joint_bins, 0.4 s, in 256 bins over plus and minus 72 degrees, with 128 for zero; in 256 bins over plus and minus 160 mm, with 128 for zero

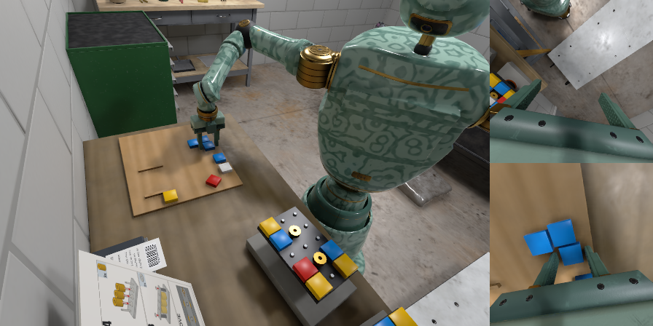R joints 93 121 -107 122 103 -80 -23, 220 -538 27, 0 1 -100, -75 66 0, 50. L joints 104 58 -71 94 -145 146 159, 506 355 257, 0 0 -100, 0 100 0, 110. Torso joints 261. Base. Camera 882 -148 625, -70 -25 -67, -40 91 7

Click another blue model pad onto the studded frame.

128 128 128 128 128 128 128 23 128 128 128 128 128 128 128 255 128 128 128 128
